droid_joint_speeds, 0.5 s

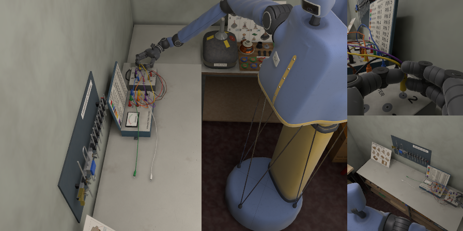R joints 4 68 -41 69 25 50 163, 725 -702 908, 80 59 -6, 60 -80 -1, 0, tips 0 -13 159, 15 3 160, -15 11 161. Torso joints 859. Base. Camera 898 1048 2503, -14 -62 -77, -97 24 -2

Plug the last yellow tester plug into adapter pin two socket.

[-0.04, -0.05, 0.12, -0.02, -0.14, 0.03, -0.10, 1.00, 0.000, 0.000, 0.000, 0.000, 0.000, 0.000, 0.000, 0.000, 0.000, -0.002, 0.000, 0.000, 0.000]
